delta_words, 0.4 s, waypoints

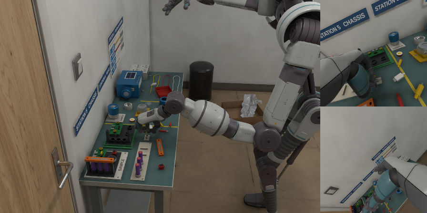R 70 435 1591, -53 51 -67, -62 30 72, 119, tips 21 -14 152, 30 130 154, 6 130 155. L -77 975 1338, -9 98 17, 100 8 5, 0, tips 24 -46 133, 28 -67 135, 9 -56 78. Base. Camera 1807, 0 52 85, 100 1 0

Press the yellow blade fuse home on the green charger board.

R up 1 tipaway 0 L down 2 away 1 tipaway 0 open 1t501497498i501503499m500501501 B500501500
